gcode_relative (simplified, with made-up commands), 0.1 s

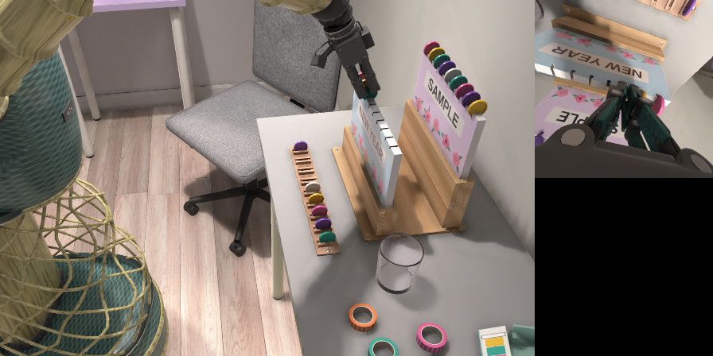R 871 30 261, 43 8 -90, -17 99 0, 5. Camera 701 -959 874, -4 74 -67, 100 4 -2

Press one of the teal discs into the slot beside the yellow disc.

G91 G1 X0.0 Y-0.1 Z0.0 A0.0 B0.0 C0.0 S19.9
